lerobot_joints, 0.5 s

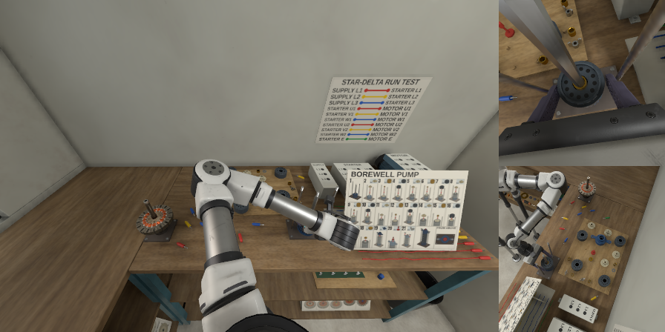R joints -38 98 105 134 135 91 -115, 691 -112 70, 66 18 -73, 25 -97 -1, 77. Torso joints 637. Base. Camera 255 21 624, 78 19 -59, 24 -97 0
{"j1.pos": -38.2, "j2.pos": 98.3, "j3.pos": 105.5, "j4.pos": 134.3, "j5.pos": 135.0, "j6.pos": 91.2, "j7.pos": -115.4, "grip.pos": 70, "t1.pos": 636.9, "forward.pos": 0.0, "left.pos": 0.0, "turn_left.pos": 0.0}

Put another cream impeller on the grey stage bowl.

{"j1.pos": -39.2, "j2.pos": 101.7, "j3.pos": 96.5, "j4.pos": 140.2, "j5.pos": 126.3, "j6.pos": 96.8, "j7.pos": -116.3, "grip.pos": 70, "t1.pos": 637.0, "forward.pos": -0.2, "left.pos": -0.1, "turn_left.pos": 0.0}
